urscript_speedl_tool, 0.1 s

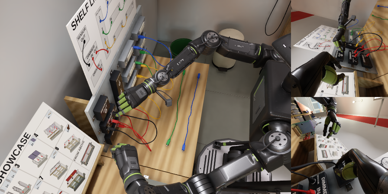R -145 772 503, -81 54 -23, -22 -65 -73, 0, tips 15 37 124, 20 59 126, 7 45 62, -10 43 55, -22 42 50. L -135 765 321, -62 67 41, -13 42 -90, 8, tips 15 -31 124, 15 -63 126, 6 -44 75, -10 -40 66, -21 -39 60. Base. Camera 1066, -4 80 60, 100 5 0

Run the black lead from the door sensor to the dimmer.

speedl(in_tool([0.000, 0.000, 0.000, 0.00, 0.00, 0.00]), a=5) # right
rq_move(255) # right
set_thumb([0.000, 0.000, 0.000]) # right
set_index([0.001, -0.007, -0.009]) # right
set_middle([0.000, 0.000, 0.000]) # right
set_ring([0.000, 0.000, 0.000]) # right
set_little([0.000, 0.000, 0.000]) # right
speedl(in_tool([0.000, 0.000, 0.000, 0.00, 0.00, 0.00]), a=5) # left
rq_move(234) # left
set_thumb([0.000, 0.000, 0.000]) # left
set_index([0.000, 0.000, 0.000]) # left
set_middle([0.000, 0.000, 0.000]) # left
set_ring([0.000, 0.000, 0.000]) # left
set_little([0.000, 0.000, 0.000]) # left
set_base([0.000, 0.000, 0.00])
